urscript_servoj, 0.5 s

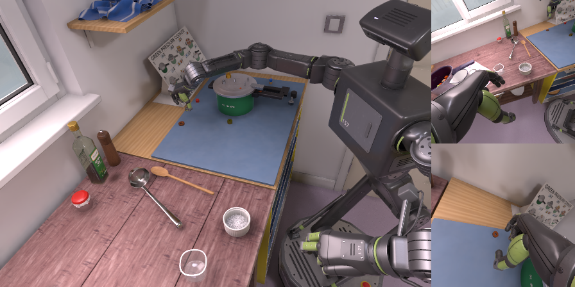R joints 91 52 -85 73 52 -89 80, 596 -456 163, 0 0 -100, 48 -87 0, 31, tips 16 14 111, 16 77 108, 6 44 74, -10 40 66, -21 39 60. L joints 53 78 -21 101 112 -89 1, 399 352 284, -17 -29 -94, -86 50 0, 75, tips 15 -2 124, 24 -91 125, 6 -92 125, -10 -40 66, -21 -39 59. Torso joints 451. Base. Camera 670 592 877, -14 -73 -67, -96 25 -7
servoj([1.5831, 0.9098, -1.4857, 1.2724, 0.9140, -1.5589, 1.4003]) # right
rq_move(172) # right
set_thumb([0.016, 0.014, 0.111]) # right
set_index([0.016, 0.077, 0.108]) # right
set_middle([0.006, 0.044, 0.074]) # right
set_ring([-0.010, 0.040, 0.066]) # right
set_little([-0.021, 0.039, 0.060]) # right
servoj([0.9329, 1.3631, -0.3604, 1.7584, 1.9498, -1.5536, 0.0196]) # left
rq_move(57) # left
set_thumb([0.015, -0.002, 0.124]) # left
set_index([0.024, -0.091, 0.125]) # left
set_middle([0.006, -0.092, 0.125]) # left
set_ring([-0.010, -0.040, 0.066]) # left
set_little([-0.021, -0.039, 0.059]) # left
set_torso([0.451])
set_base([0.000, 0.000, 0.0000])

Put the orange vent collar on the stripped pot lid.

servoj([1.4365, 0.8160, -1.5203, 0.8934, 0.8823, -1.3865, 1.4814]) # right
rq_move(193) # right
set_thumb([0.016, 0.021, 0.107]) # right
set_index([0.017, 0.071, 0.106]) # right
set_middle([0.006, 0.044, 0.073]) # right
set_ring([-0.010, 0.040, 0.065]) # right
set_little([-0.021, 0.040, 0.059]) # right
servoj([0.9275, 1.3666, -0.3597, 1.7602, 1.9522, -1.5486, 0.0170]) # left
rq_move(58) # left
set_index([0.024, -0.091, 0.126]) # left
set_middle([0.006, -0.091, 0.125]) # left
set_torso([0.452])
set_base([0.000, 0.000, 0.0001])
